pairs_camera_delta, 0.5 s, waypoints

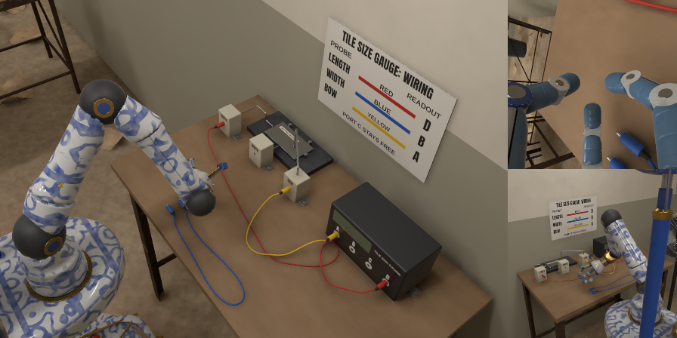R -176 22 1469, -19 -22 96, 10 97 24, 28, tips 0 -22 146, 19 11 146, -19 11 147. Base. Camera 1166, 1 -68 -73

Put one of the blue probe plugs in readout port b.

position x=-3 y=+83 z=-40 rotation rx=+0.5 ry=-14.1 rz=-15.1 index index_x=+0 index_y=+0 index_z=+0 middle middle_x=+0 middle_y=+0 middle_z=+0 | base forward=+0 left=+0 turn_left=+0.0
